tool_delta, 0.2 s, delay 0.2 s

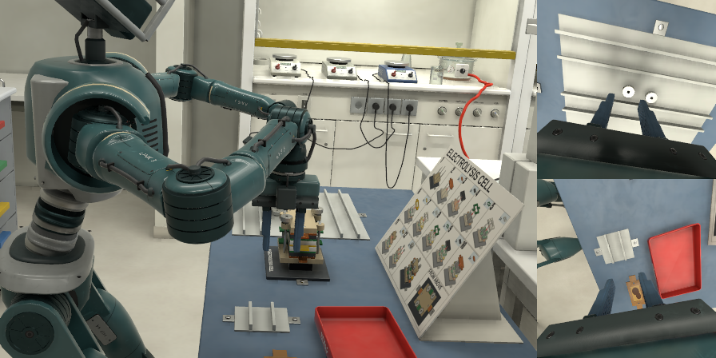R 47 448 1108, 0 100 0, 100 0 3, 42. L 55 547 1709, 0 100 -1, 1 1 100, 42. Base. Camera 619, 2 29 96, 100 -5 0

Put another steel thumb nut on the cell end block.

R500500500500500500500 L500504523500500494500 B500500500
